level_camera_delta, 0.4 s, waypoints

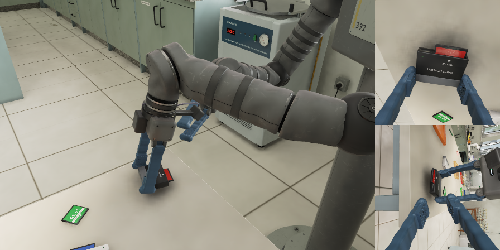R -6 424 643, -46 27 -85, -13 -96 -24, 30. L -100 457 514, -26 96 -9, 33 0 -95, 68. Camera 492, 0 54 84, 100 1 0

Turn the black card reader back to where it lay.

R500500500 L510500506500537500490
